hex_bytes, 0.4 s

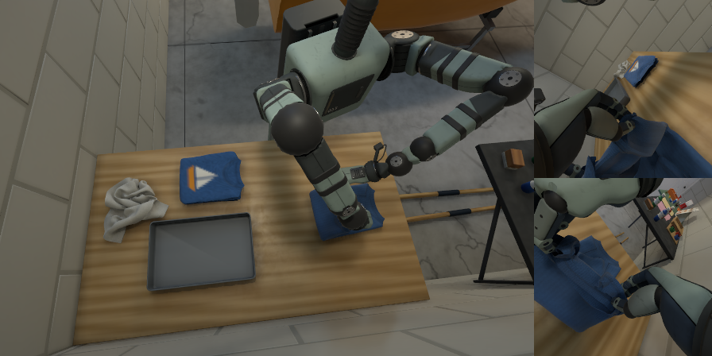R 288 810 161, -18 98 -3, 97 18 14, 2, tips 14 35 103, 18 50 105, 4 50 105, -10 46 102. L 259 810 295, -23 97 -2, 97 23 9, 5, tips 13 -33 103, 17 -50 105, 3 -50 105, -10 -46 102. Base. Camera 982, 3 94 35, 100 -3 0

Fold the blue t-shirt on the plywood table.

824A508318637F9803FFF800800800800800800800800800800800800839A4A81084C7F77ECFFF800800800800800800800800800800800800800800800
